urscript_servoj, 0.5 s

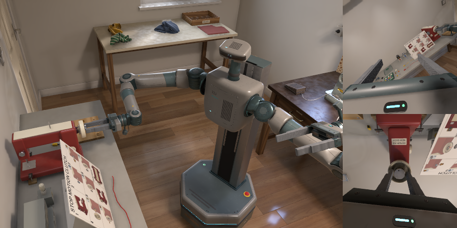R joints 76 54 -88 117 -12 -86 -77, 760 -382 205, 92 -39 0, 38 91 16, 49. L joints 36 80 28 103 -67 78 -32, 488 509 513, 81 -55 -22, -59 -70 -40, 128. Torso joints 584. Base. Camera 1283 722 1149, -58 -56 -59, -71 71 3
servoj([1.3337, 0.9471, -1.5279, 2.0472, -0.2019, -1.5015, -1.3393]) # right
rq_move(158) # right
servoj([0.6266, 1.3899, 0.4845, 1.7932, -1.1637, 1.3535, -0.5524]) # left
rq_move(0) # left
set_torso([0.584])
set_base([0.000, 0.000, 0.0000])

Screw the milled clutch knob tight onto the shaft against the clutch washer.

servoj([1.6061, 0.9274, -1.9005, 2.0471, -0.1494, -1.5293, -2.4052]) # right
servoj([0.6255, 1.3856, 0.4880, 1.7948, -1.1665, 1.3568, -0.5517]) # left
set_torso([0.585])
